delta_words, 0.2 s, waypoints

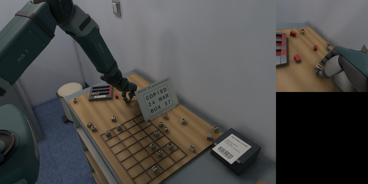R -87 622 809, -14 99 8, 72 5 69, 4, tips 15 32 124, 16 58 126, 6 44 72. Base. Camera 655, -4 58 81, 100 6 0

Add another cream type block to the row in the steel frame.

R near 1 tipnear 7 ccw 17 tipright 8 close 4t501503499i501498500m500500500 B500500500
